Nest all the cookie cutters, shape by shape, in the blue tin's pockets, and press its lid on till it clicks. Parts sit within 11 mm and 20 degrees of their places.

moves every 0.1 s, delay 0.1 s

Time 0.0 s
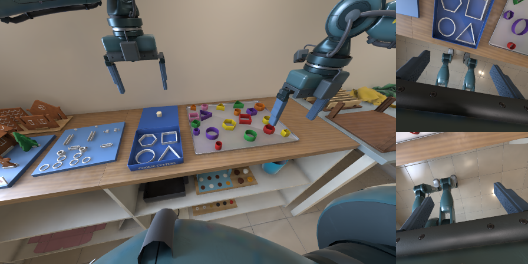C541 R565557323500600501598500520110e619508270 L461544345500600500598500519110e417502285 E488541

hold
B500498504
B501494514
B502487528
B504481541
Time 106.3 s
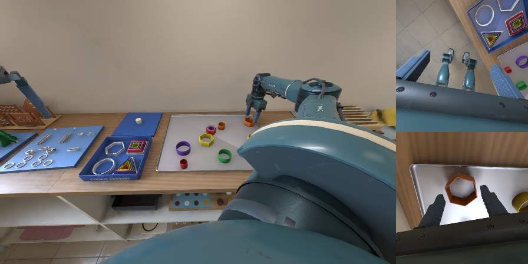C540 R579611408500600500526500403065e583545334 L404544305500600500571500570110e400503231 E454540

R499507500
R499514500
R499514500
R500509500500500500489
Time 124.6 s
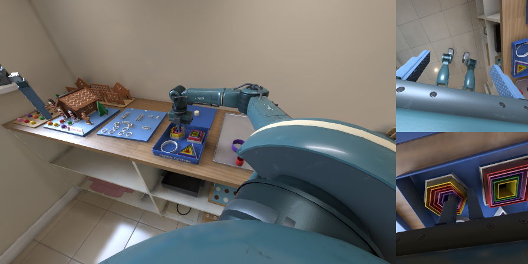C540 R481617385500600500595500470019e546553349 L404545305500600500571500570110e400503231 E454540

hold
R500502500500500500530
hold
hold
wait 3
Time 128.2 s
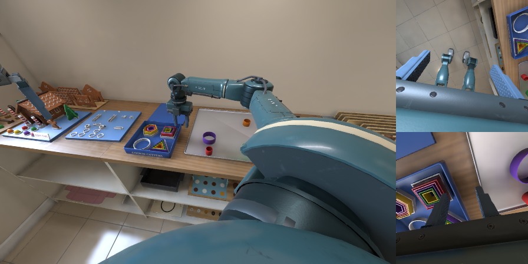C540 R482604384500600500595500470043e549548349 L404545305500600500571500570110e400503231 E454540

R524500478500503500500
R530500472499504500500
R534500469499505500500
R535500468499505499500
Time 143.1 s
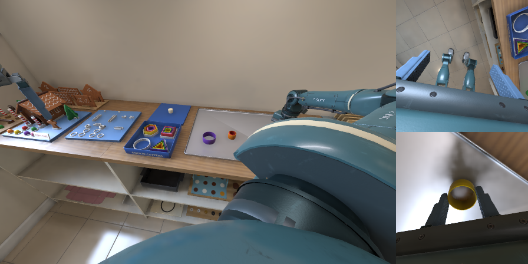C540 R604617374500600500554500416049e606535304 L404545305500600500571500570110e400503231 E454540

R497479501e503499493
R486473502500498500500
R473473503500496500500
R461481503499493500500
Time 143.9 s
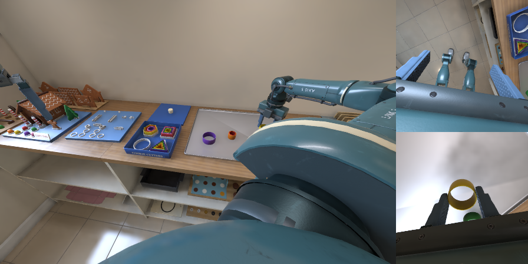C540 R579604377500600500566500425049e603535310 L404545305500600500571500570110e400503231 E454540

R448501505500491501500
R449504505500491500500
R453507505500491500500
R463508503500493501500
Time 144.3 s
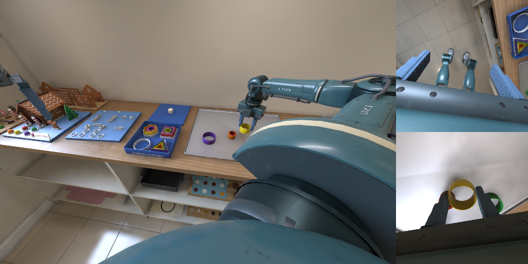C540 R556605380501600500575500434049e597538321 L404545305500600500571500570110e400503231 E454540

R475508502500496501500
R487505501
hold
hold
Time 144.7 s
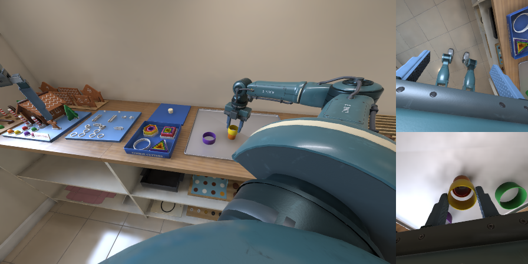C540 R547608381500600500579500438049e594540324 L404545305500600500571500570110e400503231 E454540

hold
R501502501
R501505501
R500513501
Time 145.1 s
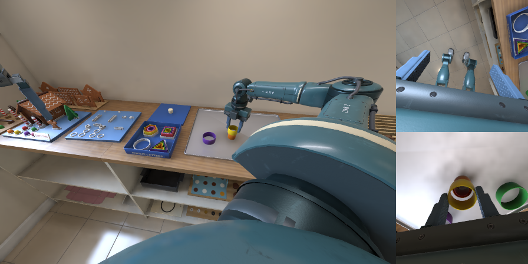C540 R547609381500600500579500438049e594540324 L404545305500600500571500570110e400503231 E454540

R500520500
R500520500
R500515500
R500508500
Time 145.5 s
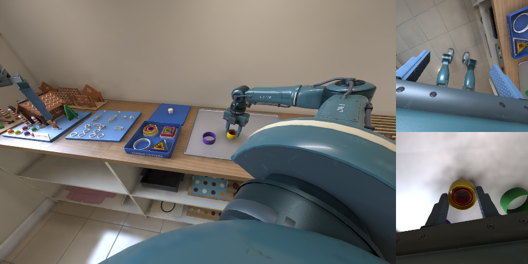C540 R547617381500600500579500438049e592541326 L404545305500600500571500570110e400503231 E454540

R501502500500500499500
R501502500
hold
R501502500500500500510
R501502500500500500508
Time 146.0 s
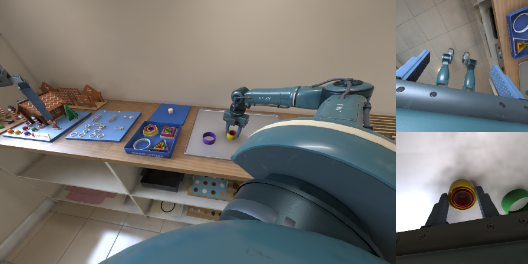C540 R547617382500600500579500438049e592541326 L404545305500600501571500570110e400503231 E454540

hold
hold
R500497499
R500489498
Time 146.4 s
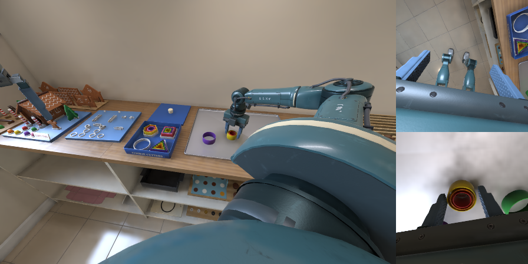C540 R547617381500600500579500438057e592541326 L404545305500600500571500570110e400503231 E454540

R503480495
R511481479e516495482
R519488463500500500509
R524496455
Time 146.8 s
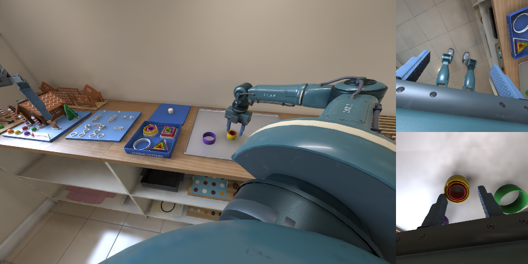C540 R550610375500600500579500438057e599538317 L404545305500600500571500570110e400503231 E454540

R524501455499499500500
R518504464
R512505475
R507503487
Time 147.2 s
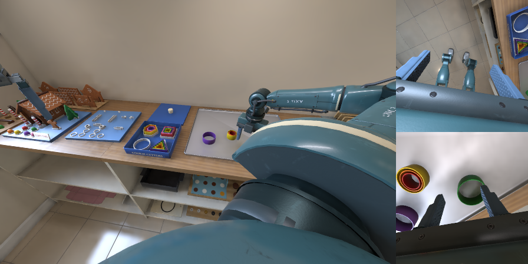C540 R559611358500600500579500439066e606532304 L404545305500600500571500570110e400503231 E454540

hold
hold
hold
hold
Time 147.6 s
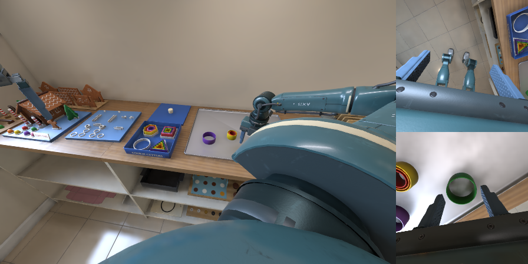C540 R560611355500600500579500439066e606531303 L404545305500600500571500570110e400503231 E454540

R500508501
R500514501
R500514500
R500510500500500500489
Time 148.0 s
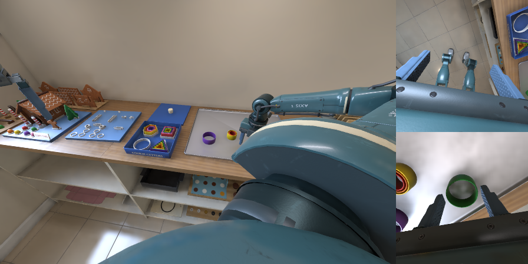C540 R560615356500600500579500439066e606532304 L404545305500600500571500570110e400503231 E454540

R500506500
hold
hold
R500492500e502502496
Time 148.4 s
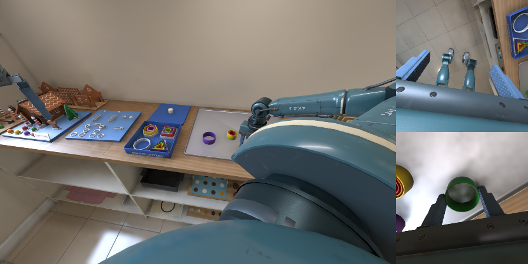C540 R560617356500600500579500439058e605532305 L404545305500600501571500570110e400503231 E454540

R499483502500500500495e504502493
R495476509
R490474517
R484483529
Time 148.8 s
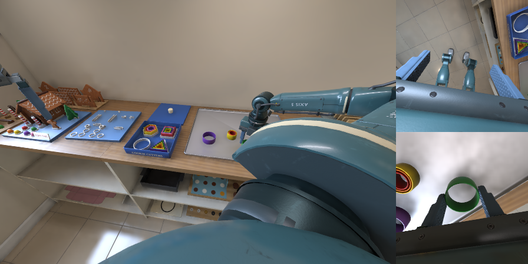C540 R558609358500600500579500439058e605533306 L404545305500600500571500570110e400503231 E454540

R480493537500501500500
R479501539
R481504536
R485505529
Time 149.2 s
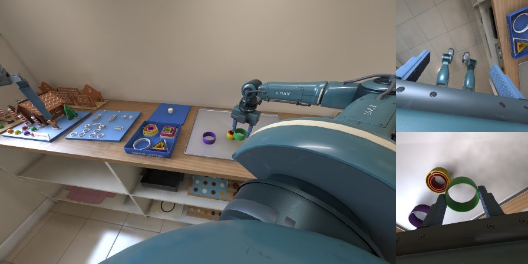C540 R550606374500600499579500438058e597538320 L404545305500600500571500570110e400503231 E454540

R490505519
R495502510
R498500503
hold
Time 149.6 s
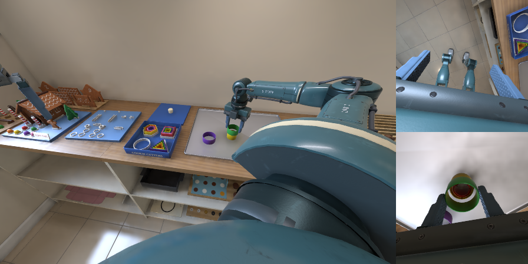C540 R547608381500600500579500438058e593540325 L404545305500600500571500570110e400503231 E454540

hold
R500502500
R500505500
R500513499
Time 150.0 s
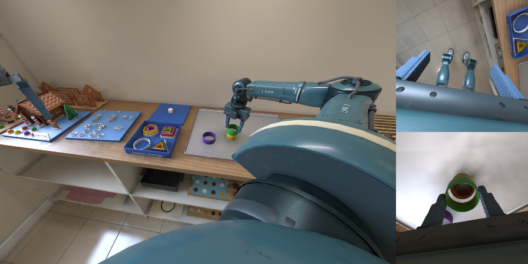C540 R547608381500600500579500438058e593540325 L404545305500600500571500570110e400503231 E454540

R500519499
R500520500
R501515500
R501508500
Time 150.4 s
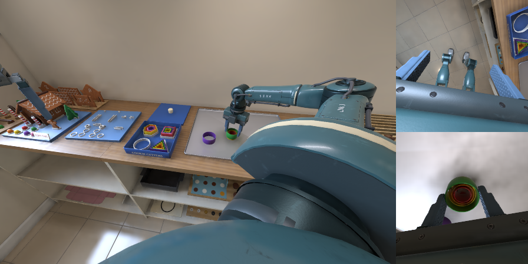C540 R547616381500600500579500438058e592541326 L404545305500600500571500570110e400503231 E454540

hold
hold
hold
R500502500500500500510
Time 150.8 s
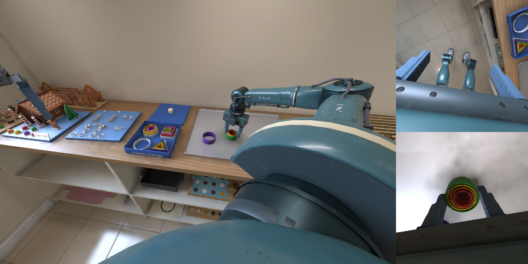C540 R547617381500600500579500438058e592541326 L404545305500600501571500570110e400503231 E454540

R500502500500500500508
R500500500
hold
R499493500
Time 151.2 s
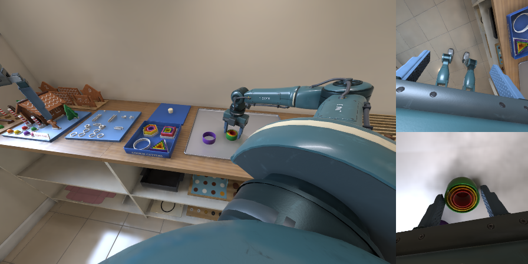C540 R547617381500600500579500438066e592541326 L404545305500600500571500570110e400503231 E454540

R496483500
R484479497500497500500
R464484493500493500500
R450493491500491500509
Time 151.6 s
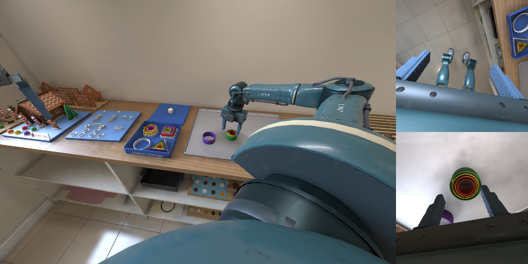C540 R539610380500600500582500442066e590542328 L404545305500600500571500570110e400503231 E454540

R446499490500491500500
R453503491500492500500
R465505493500494500500
R478505495500497500500
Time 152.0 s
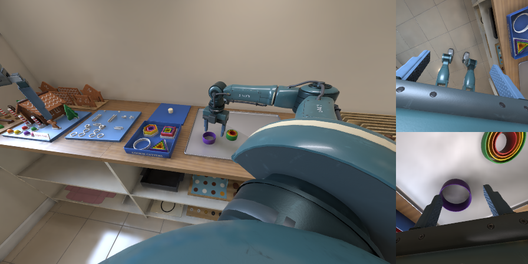C540 R518611377500600500588500453075e581547336 L404545305500600500571500570110e400503231 E454540

R491503498500499500500
hold
R501500500
hold
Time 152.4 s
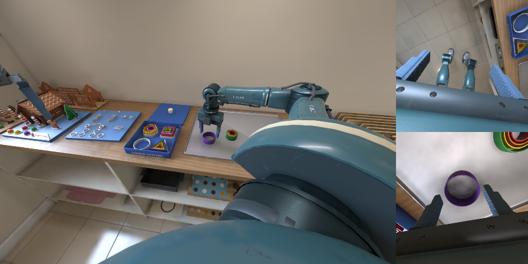C540 R516611376500600500588500453075e579548337 L404545305500600500571500570110e400503231 E454540

R500504500
R501511501
R501513501
R500511500
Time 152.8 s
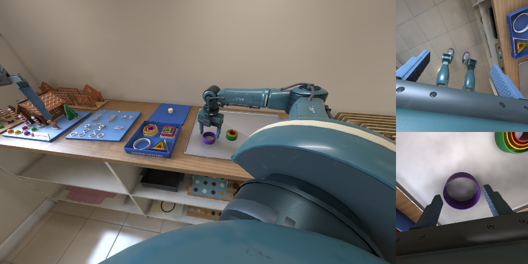C540 R516615376500600500588500453075e579549337 L404545305500600500571500570110e400503231 E454540

R499508499500500500489
R500504500
hold
R500501500
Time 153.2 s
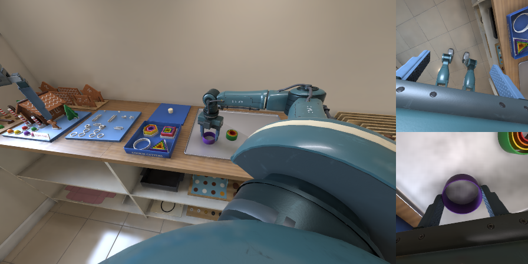C540 R516617376501600500588500453067e578549337 L404545305500600500571500570110e400503231 E454540

hold
R500501500500500501496
hold
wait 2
R500491500
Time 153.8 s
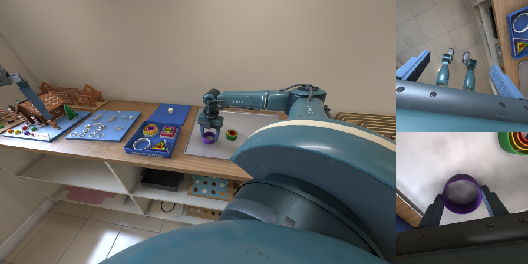C540 R516617376500600500588500453067e579549337 L404545305500600500571500570110e400503231 E454540

R502481500500500500500
R511474502500502500500
R522475505500504500500
R534483507500506500500
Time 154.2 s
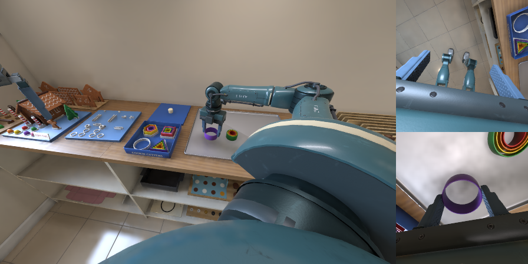C540 R521607377500600500587500451067e583546335 L404545305500600500571500570110e400503231 E454540

R543493508500507499500
R545500508500508500500
R543504508500508500500
R534505506500506499500
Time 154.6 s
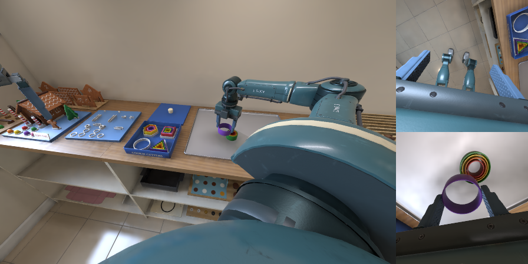C540 R542607381500600500580500440067e592541327 L404545305500600500571500570110e400503231 E454540

R523505505500503499500e508499493
R511503502500501500500e504502497
R503501501
hold
